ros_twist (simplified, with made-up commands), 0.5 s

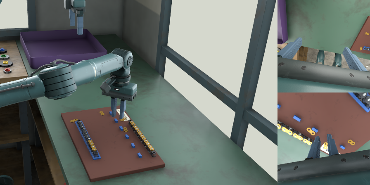R 558 -181 62, -1 0 -100, -74 67 1, 19. L 507 202 267, 0 0 -100, 0 -100 0, 110. Base. Camera 127 -1281 727, 38 82 -44, 92 -39 7

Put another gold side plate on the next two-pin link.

right_twist: {linear: {x: 0.060, y: 0.050, z: -0.014}, angular: {x: 0.00, y: -0.01, z: -0.38}}
right_gripper: {position: 0.019}
left_twist: {linear: {x: 0.000, y: 0.000, z: 0.000}, angular: {x: 0.00, y: 0.00, z: 0.00}}
left_gripper: {position: 0.110}
cmd_vel: {linear: {x: 0.000, y: 0.000}, angular: {z: 0.000}}
